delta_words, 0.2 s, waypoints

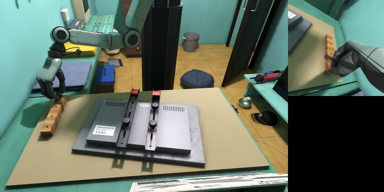R -407 519 675, 0 100 0, -42 0 -91, 25, tips 19 34 149, 31 78 150, 8 78 150, -13 48 80. Base. Camera 595, -1 62 78, 100 1 0

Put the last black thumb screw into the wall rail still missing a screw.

R up 1 tipaway 0 close 5t500502500i500498500m500497500r500500500 B500500500
